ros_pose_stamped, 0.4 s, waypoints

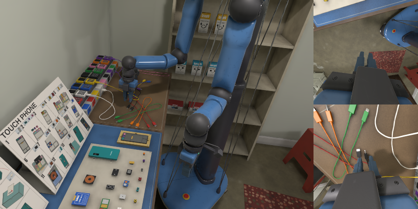R 437 -132 64, 0 0 -100, 84 -54 0, 21. L 324 468 112, 0 0 -100, -72 -70 0, 13. Base. Camera 649 984 792, -27 -79 -55, -96 28 8
right_pose: {position: {x: 0.4369, y: -0.1316, z: 0.0639}, orientation: {x: 0.878, y: 0.479, z: 0.000, w: 0.000}}
right_gripper: {position: 0.0207}
left_pose: {position: {x: 0.3241, y: 0.4678, z: 0.1125}, orientation: {x: 0.921, y: -0.389, z: 0.000, w: 0.001}}
left_gripper: {position: 0.0131}
base: {forward: 0.0000, left: 0.0000, turn_left: 0.000}

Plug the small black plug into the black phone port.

right_pose: {position: {x: 0.4324, y: -0.1378, z: 0.0511}, orientation: {x: 0.878, y: 0.479, z: 0.000, w: 0.000}}
right_gripper: {position: 0.0167}
left_pose: {position: {x: 0.3242, y: 0.4679, z: 0.1124}, orientation: {x: 0.921, y: -0.389, z: 0.000, w: 0.001}}
base: {forward: -0.0001, left: 0.0001, turn_left: 0.000}
